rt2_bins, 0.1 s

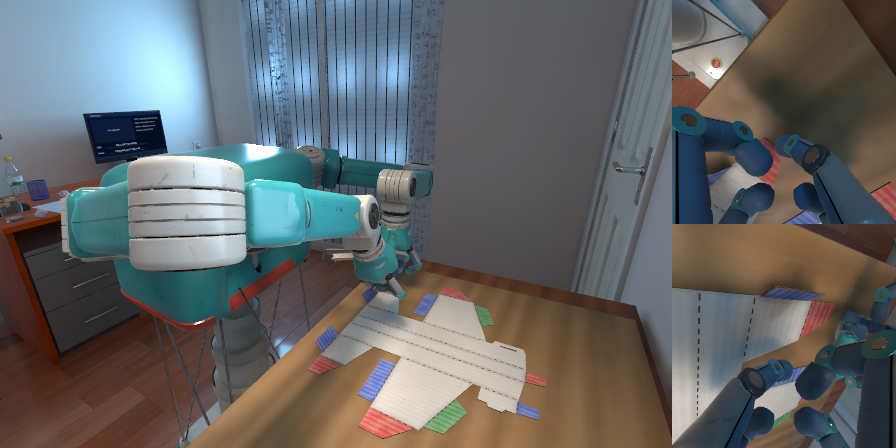R 392 52 862, 7 53 -84, 52 70 49, 6, tips 0 0 123, 19 0 91, 0 19 91, -19 0 91. L 366 157 829, -1 0 -100, 3 100 0, 6, tips 0 0 123, 19 0 91, 0 -19 91, -19 0 91. Base. Camera 615 -522 1220, -48 81 -34, 87 50 -3

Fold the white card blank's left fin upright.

0 133 127 126 129 128 142 244 128 128 128 128 128 128 128 128 128 128 128 128 128 128 128 128 128 128 242 128 128 128 128 128 128 128 128 128 128 128 128 128 128 128
